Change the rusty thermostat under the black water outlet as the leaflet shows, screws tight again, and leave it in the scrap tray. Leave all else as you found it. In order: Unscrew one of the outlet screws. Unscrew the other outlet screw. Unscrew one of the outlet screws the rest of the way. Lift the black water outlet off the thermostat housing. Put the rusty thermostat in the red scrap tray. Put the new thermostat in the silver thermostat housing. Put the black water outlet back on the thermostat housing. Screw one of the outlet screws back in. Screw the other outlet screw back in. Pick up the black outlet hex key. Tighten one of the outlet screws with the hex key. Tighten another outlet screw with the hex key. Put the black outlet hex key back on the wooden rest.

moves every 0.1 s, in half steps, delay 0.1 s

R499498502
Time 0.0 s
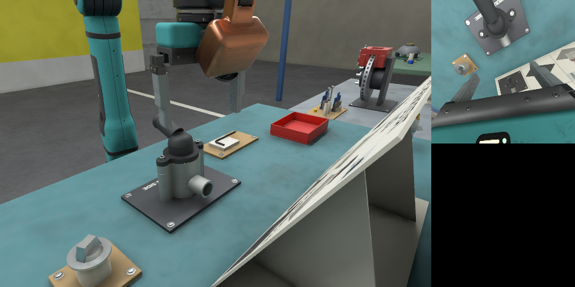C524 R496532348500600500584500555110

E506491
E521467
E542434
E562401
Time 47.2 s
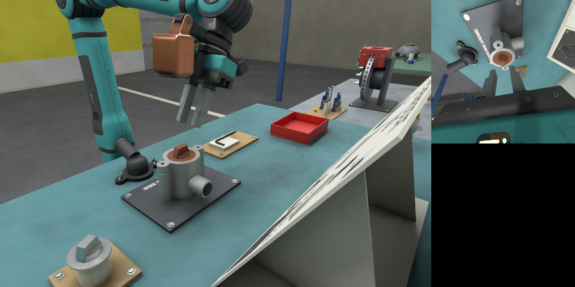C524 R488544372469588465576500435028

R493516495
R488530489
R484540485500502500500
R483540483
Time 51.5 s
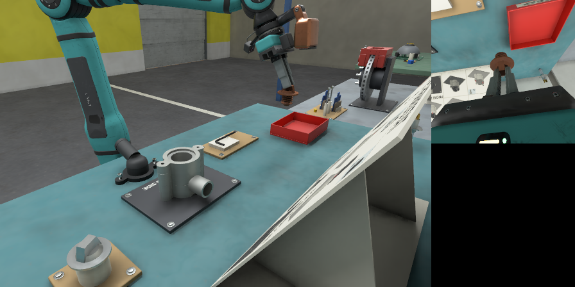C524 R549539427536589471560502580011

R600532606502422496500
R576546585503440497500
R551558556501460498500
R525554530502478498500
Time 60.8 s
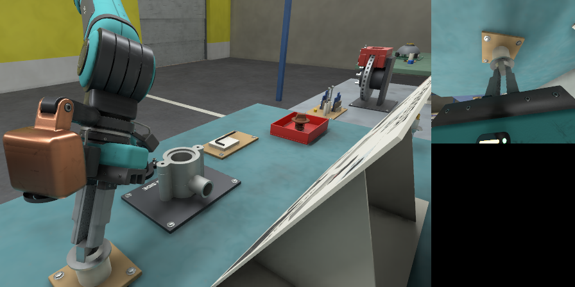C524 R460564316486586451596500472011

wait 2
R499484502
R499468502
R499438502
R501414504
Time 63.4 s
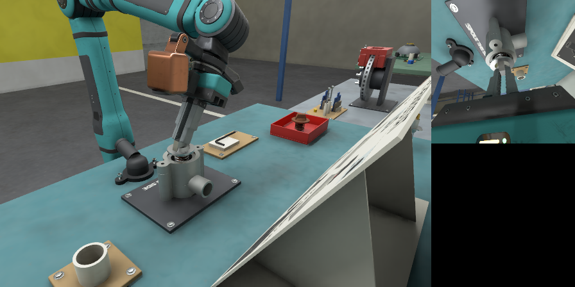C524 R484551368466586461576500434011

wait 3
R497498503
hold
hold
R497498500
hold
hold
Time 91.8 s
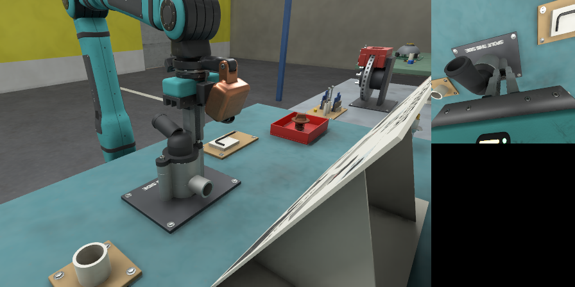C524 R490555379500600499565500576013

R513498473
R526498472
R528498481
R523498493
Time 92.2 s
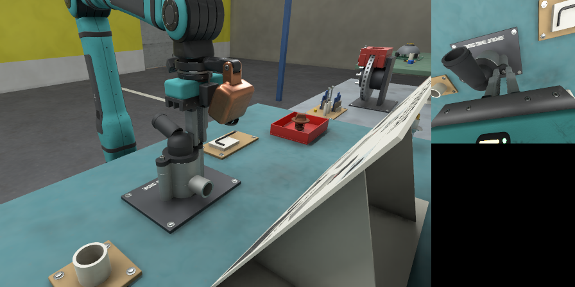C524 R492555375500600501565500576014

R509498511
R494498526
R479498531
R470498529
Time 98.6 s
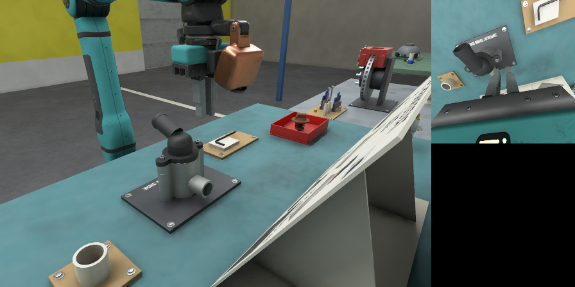C524 R496540379501600499576500565013

R531494638500604493500
R531500641501604494503
R531502639500604492500
R532504640501602492500
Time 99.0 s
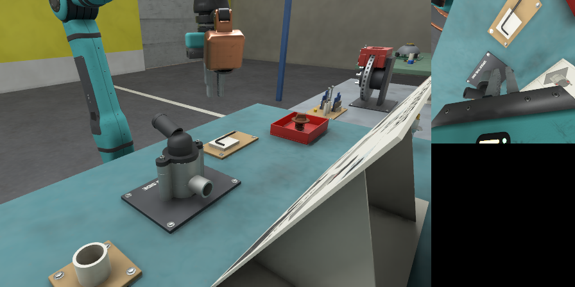C524 R501537401503600497599498514014

R532516638502602490500
R532532633502600490500
R529564608503582491500
R522594576504558494500
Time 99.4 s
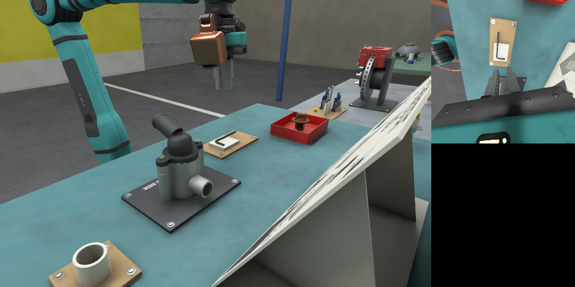C524 R507540423505600494590493458016

R517608542504534495500
R510604517
R507580505502506499500
R503556500
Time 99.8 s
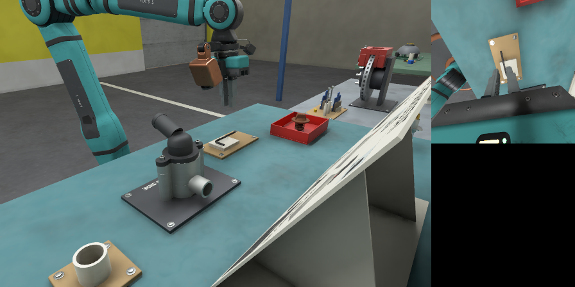C524 R510555433507600494576491435016

R500532500
hold
hold
hold
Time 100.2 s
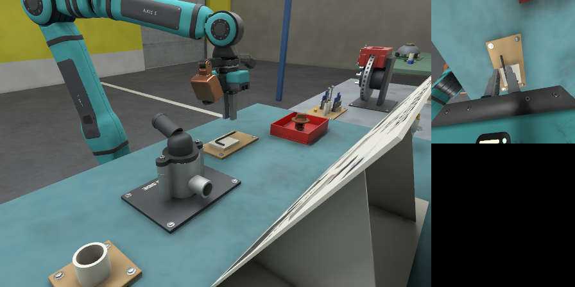C524 R511563433507600494575491435016

hold
E500495
E500476
E500452
E500437
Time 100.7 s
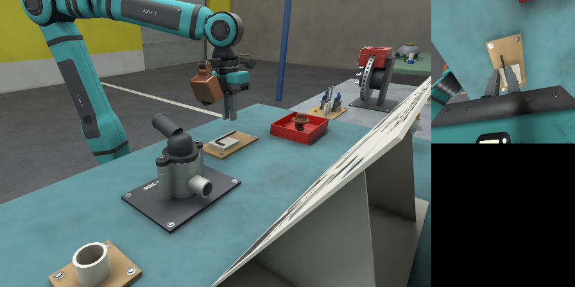C524 R511563433507600494575491435016

E500444
hold
hold
hold
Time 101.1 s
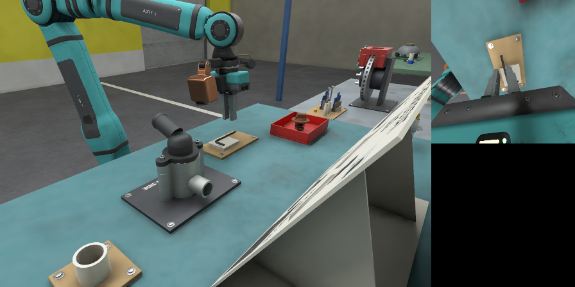C524 R511563433507600494575491435016

hold
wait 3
R498510501
R500522500
R502542499
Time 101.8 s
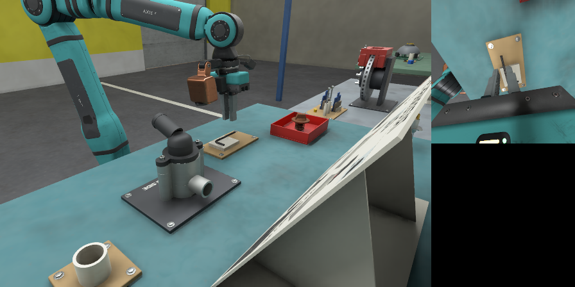C524 R511564433507600494575491435016

R503554497
R502556499
R503546500
R500534500
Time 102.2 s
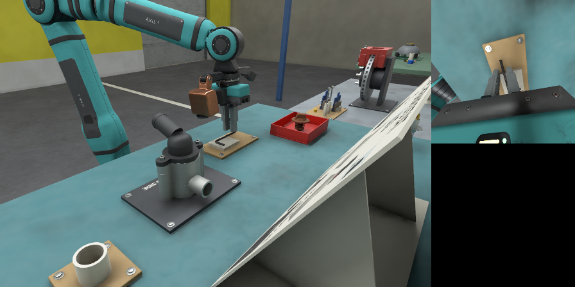C524 R511572432506600494575491435016

R500524500
hold
hold
hold
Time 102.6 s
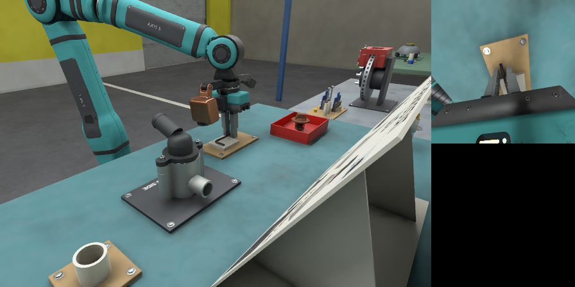C524 R512576432507600494575491435016

R498500501500500500484
hold
hold
hold
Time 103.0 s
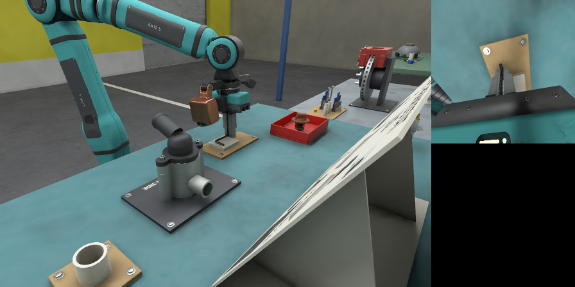C524 R512577432507600494575491435005

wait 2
R498488501
R497480503501500502500
R486472512509500511500
R474470522518500521500
R466476532525500529500
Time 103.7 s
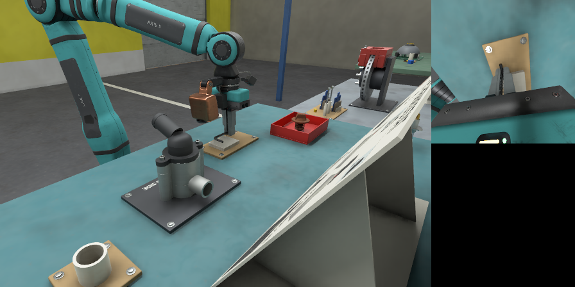C524 R511574433504600497576495435004

R462482536527500532500
R460488537529500533500
R461490534530500535500
R465500530529500533500
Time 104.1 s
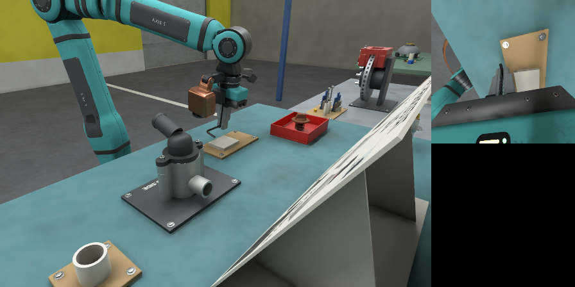C524 R505571438487598511574518435004

R471510525528498532500
R480516517522498526500
R489518509516500518500
R500514500
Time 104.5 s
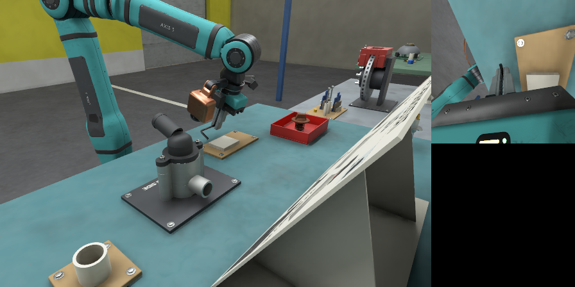C524 R500573442471592525570539440004

R506510495
R512506490
R514502488
R514494488496500495500
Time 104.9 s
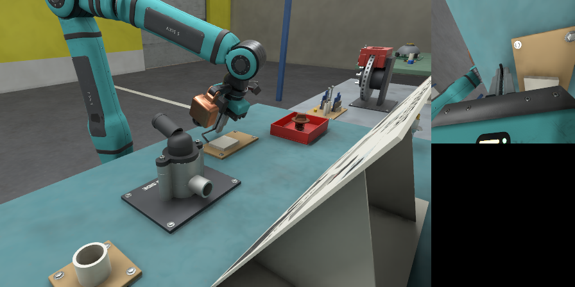C524 R502575441468591528569542441004

R512488490492500491500
R511486488487500485500
R511486488482498479500
R514486488478498474500
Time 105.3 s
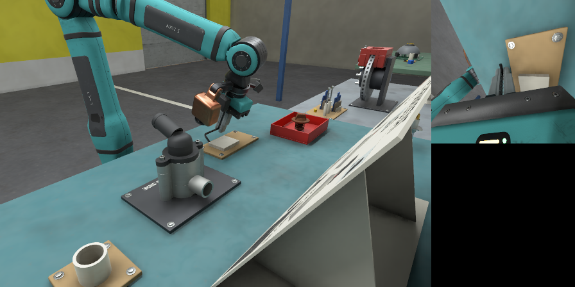C524 R504574439472593525570538439004

R514486488475500471500
R515486487474500470500
R515488487475498469500
R516492488478498472500
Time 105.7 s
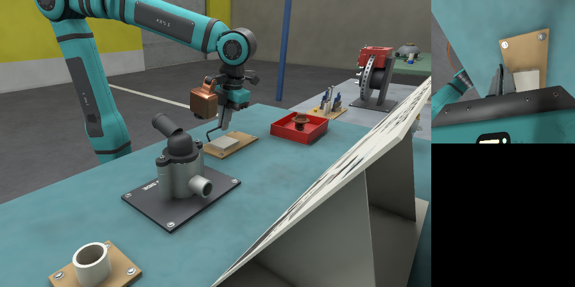C524 R506571437487599510574516435005

R512492489482498476500
R506490495487500485500
R502488499492500491500
R498480501
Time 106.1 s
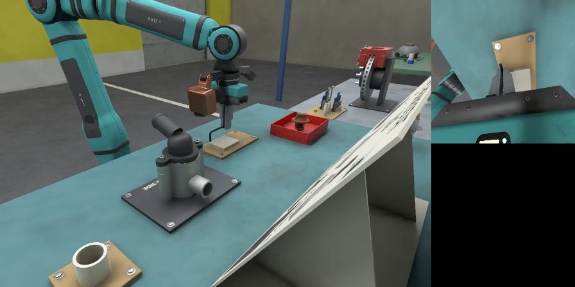C524 R508570435499600501576501435004

R497472503
R500466500
R506468495
R517476486
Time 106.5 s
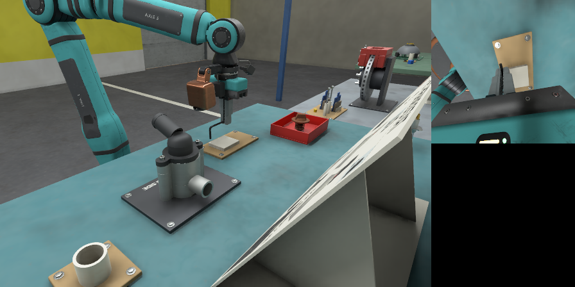C524 R508566435501600500576499435004

R526484478
R526490478
R521494482
R515496490
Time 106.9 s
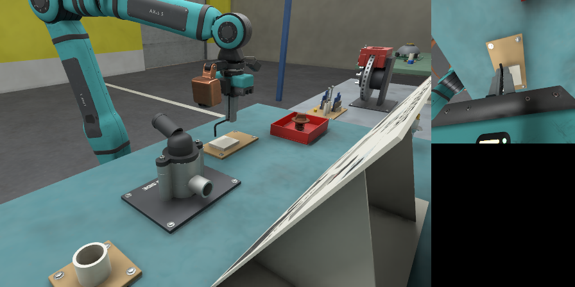C524 R512564431500600500576500435004

hold
hold
hold
hold
R498486501
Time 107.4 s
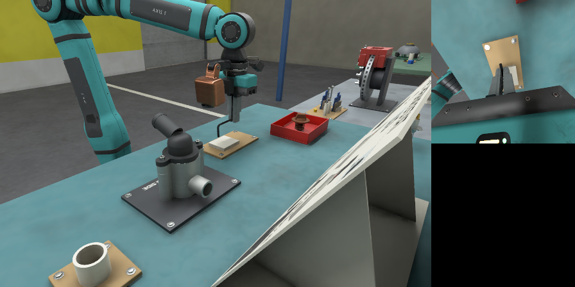C524 R514564430500600500576500435004

R498468501
R498438501
R498410501
R497382500
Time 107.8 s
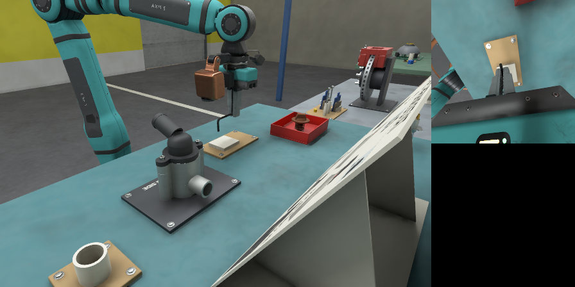C524 R514558430501600500576499435004

R496368495500494500500
R485372473500470500500
R474388448500442500500
R462422426498416501500
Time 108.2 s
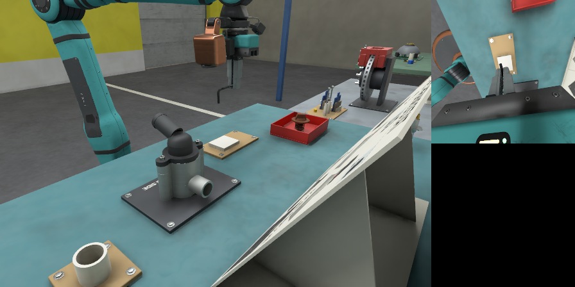C524 R513538428501600500581499442004

R454454410498400501500
R451478404496392502500
R450490400496388501500
R451494400496386501500
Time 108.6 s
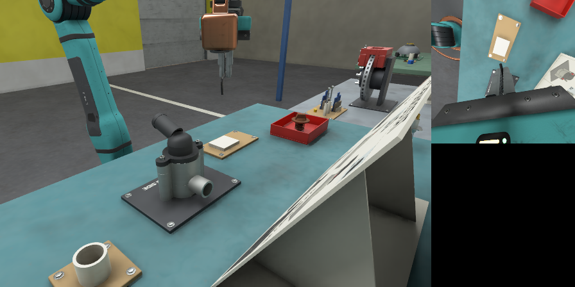C524 R506530414501600500600499493004

R451496401496386500500
R450498402496386499500
R450500402496386501500
R452500401496386500500
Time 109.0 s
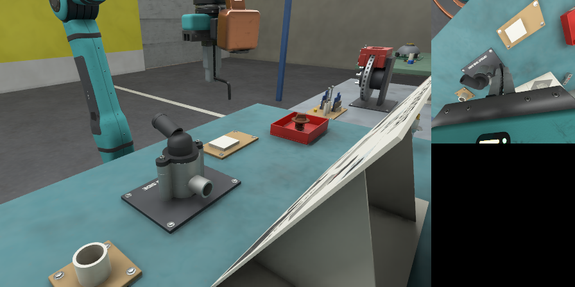C524 R498529398501600499584499555004

R451500401496386502500
R452500400496384501500
R448498400494384502500
R449500400495382502500
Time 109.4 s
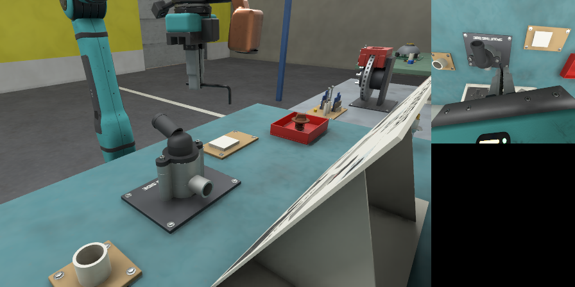C524 R491529381502600498533501594004

R450500401495382503500
R452500402494382502500
R452500402496382504500
R451502402495382503500
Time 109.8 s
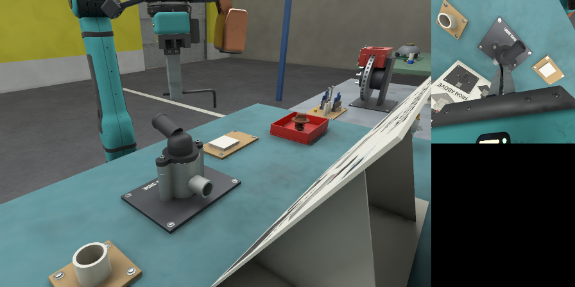C524 R483530365503600497467504594004

R450502401494380504500
R453512405495384504500
R457530415493396504500
R467550432495418504500
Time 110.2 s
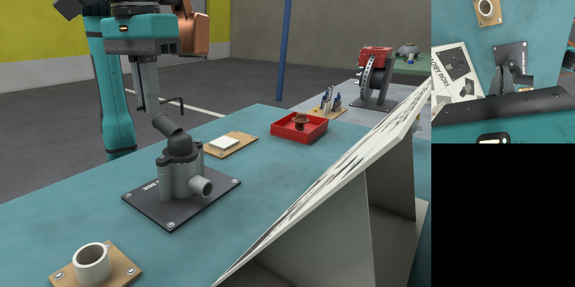C524 R475531348504600497415505553004

R478566459496448502500
R491566482
R497554497
R499536502
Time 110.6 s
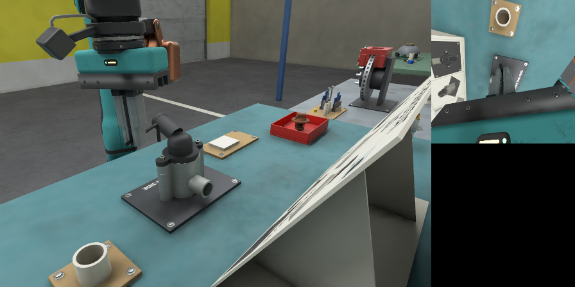C524 R472541341504600496404505526004

R499520502
hold
hold
hold
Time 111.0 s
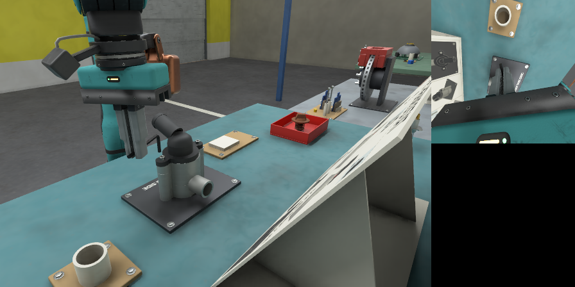C524 R472545341504600496403505526004

R495498503500508500500
R491500506501518502500
R486502510500528500500
R483504514500534500500
R482504515500536500500
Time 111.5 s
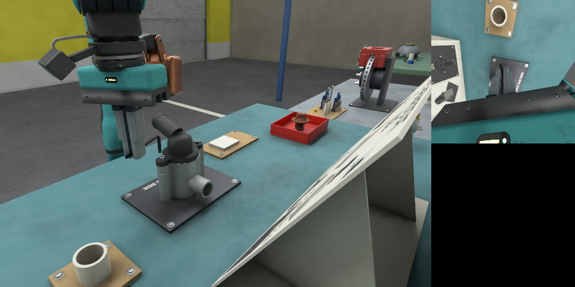C524 R471545342503600496406504533004

R482506514500536500500
R485506511500530500500
R489506508500522500500
R494506506
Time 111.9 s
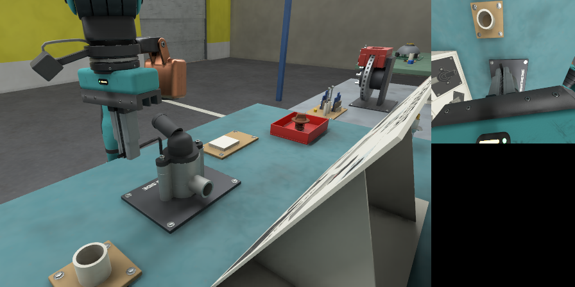C524 R468546344502600496413504550004

R498504504500506500500
R499504503
R499502503
R497502502500502500500
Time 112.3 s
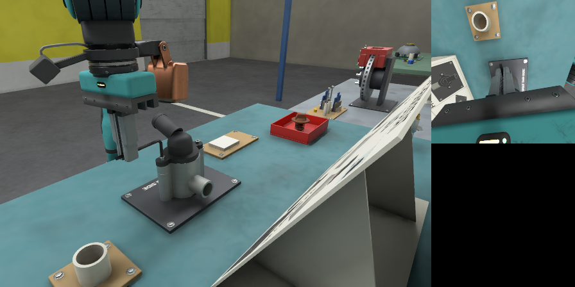C524 R467548344502600495417504556004

R497502502498504501500
R497502502498506501500
R498502504498506501500
R498502504498506501500
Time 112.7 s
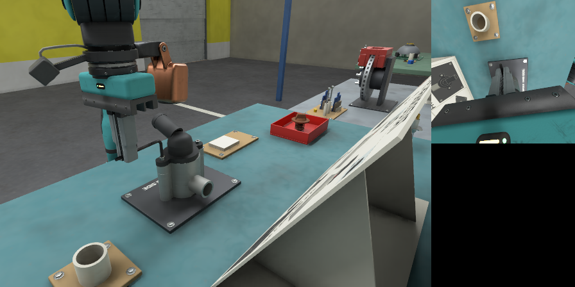C524 R467548345502600496418504558004

R496500505498506501500
R495500506498508501500
R494500505500510500500
R494500505500510500500
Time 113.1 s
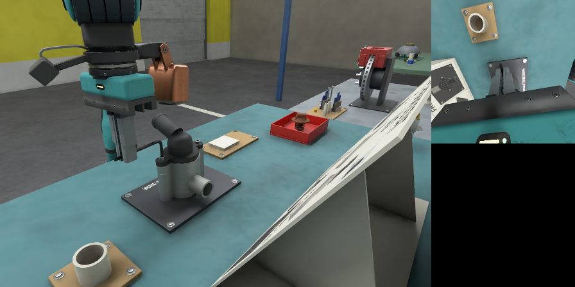C524 R466548345501600495420504560004

R494498502500508500500
R495498504499508498500
R495498504497508500500
R497498505498510501500
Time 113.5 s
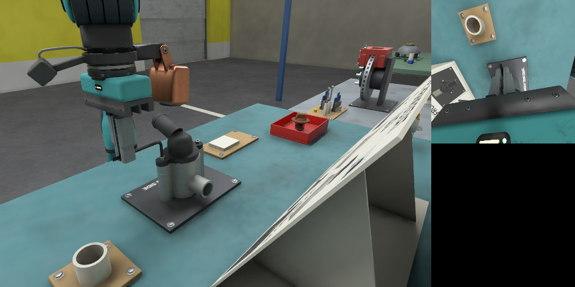C524 R466549346501600496424504564004

R495498507498512501500
R494498508500514500500
R491498508500516500500
R490498510500518500500
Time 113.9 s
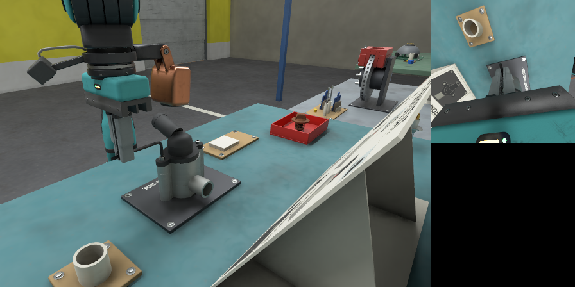C524 R465549346501600495428504569004

R489498511500522500500
R488498516500532500500
R484498521500540500500
R484498526500546500500
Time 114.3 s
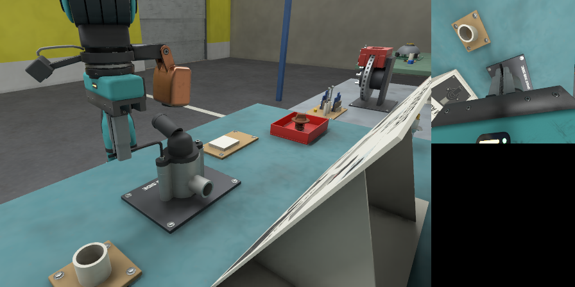C524 R463549348500600495437504577004

R484498528500550500500
R486498529500552500500
R489498530500552500500
R491498531500552500500
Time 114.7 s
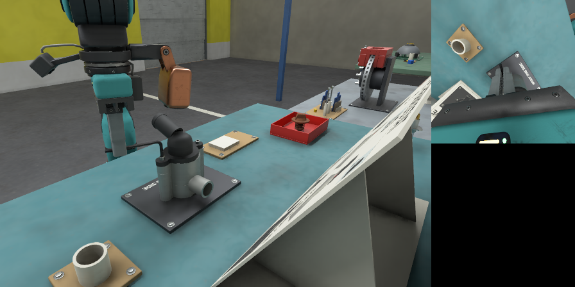C524 R461549352499600495460504591004

R492498533500552500500
R495498534500552500500
R498498532500550500500
R498498528500540500500
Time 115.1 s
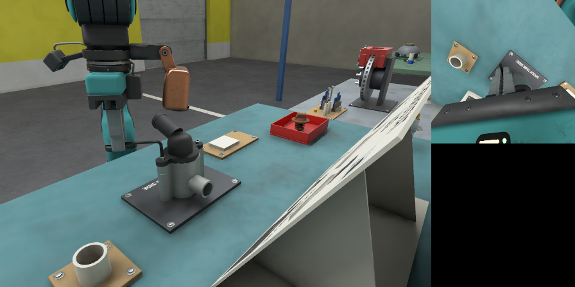C524 R459549356497600495487504599004

R501498522500530500500
R502498516500524500500
R502498514500520500500
R501498514500520500500
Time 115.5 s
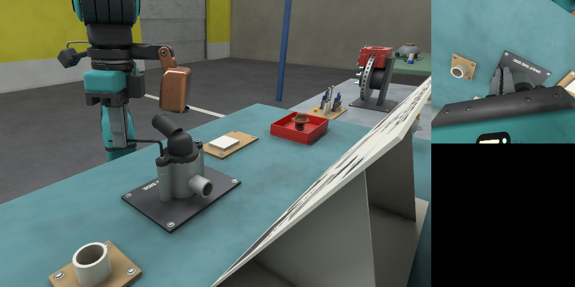C524 R459549360496600496506505600004

R501498514500520498500
R502498514500520498500
R504498514502518500500
R504498513502518500500
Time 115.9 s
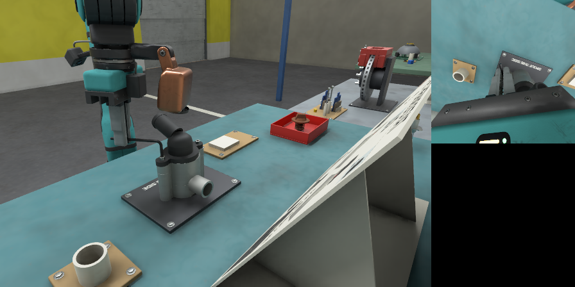C524 R459549362496600496516505599004

R505498513502518500500
R505498513500518500500
R506498515500520498500
R507498519499530498500
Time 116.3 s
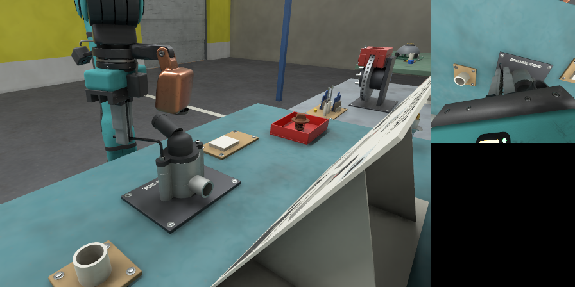C524 R460549363495600497525504597004

R509498524499540498500
R514498529499548498500
R516498530502550499500
R515498526502542499500
